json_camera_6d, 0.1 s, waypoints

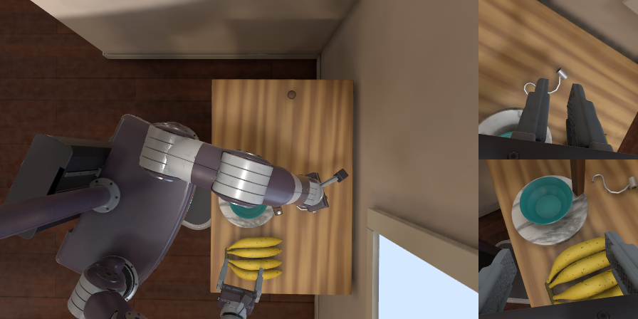R 11 323 1142, 18 -67 72, 97 25 -1, 94. L 231 96 1108, 38 11 92, 27 94 -22, 22. Base. Camera 2172, -3 1 -100
{"right": {"position": [0.011, 0.323, 1.142], "rotation": [0.177, -0.702, -0.690, 0.967, 0.255, -0.011], "gripper": 0.094}, "left": {"position": [0.231, 0.096, 1.108], "rotation": [0.887, -0.327, -0.325, 0.267, 0.939, -0.216], "gripper": 0.022}, "base": [0.000, 0.000, 0.000]}

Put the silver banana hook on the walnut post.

{"right": {"position": [0.010, 0.323, 1.142], "rotation": [0.175, -0.701, -0.691, 0.967, 0.254, -0.013], "gripper": 0.094}, "left": {"position": [0.239, 0.127, 1.186], "rotation": [0.953, -0.195, -0.234, 0.168, 0.977, -0.130], "gripper": 0.022}, "base": [0.000, 0.000, 0.000]}
